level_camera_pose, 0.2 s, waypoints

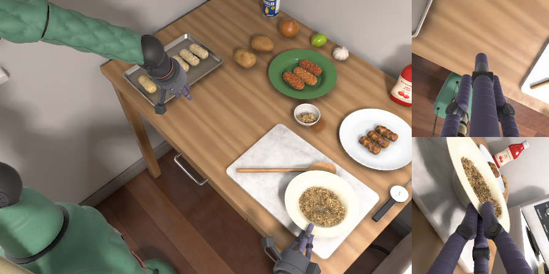R 204 960 330, 49 15 86, 7 -99 13, 8. L -123 820 704, 22 93 28, 96 -27 12, 28. Camera 1016, -6 83 55, 100 7 0
R551740333549515586507401513008 L469705426522593528596473512028

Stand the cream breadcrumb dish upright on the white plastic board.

R551741332549514586508401512000
